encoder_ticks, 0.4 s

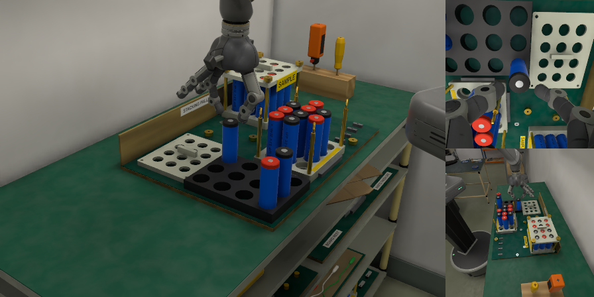R joints -46 38 -21 102 7 48 -21, 546 277 166, 3 1 -100, 92 39 3, 44, tips 0 -35 176, 30 125 157, 0 32 178, -30 120 161. Torso joints 838. Base. Camera -393 843 623, 77 -45 -45, -50 -87 2
1519,2483,1805,3214,2129,2591,1813,44,0,-35,176,30,125,157,0,32,178,-30,120,161,838,0,0,2048

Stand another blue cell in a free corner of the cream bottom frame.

1521,2491,1808,3215,2138,2580,1817,44,0,-35,176,30,125,157,0,32,178,-30,122,159,838,0,0,2048
